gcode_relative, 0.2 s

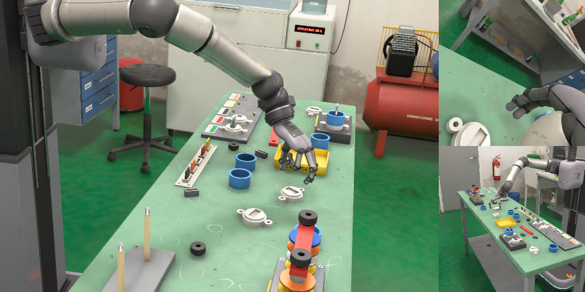R 628 -214 66, 0 0 -100, 76 -65 0, 60, tips 13 3 105, 20 75 105, 5 75 105, -8 34 55. Base. Camera 552 -1277 576, -8 91 -40, 99 12 6

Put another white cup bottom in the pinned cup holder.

G91 G1 X-0.7 Y1.1 Z-8.1 A0.0 B0.0 C-0.2 S59.7
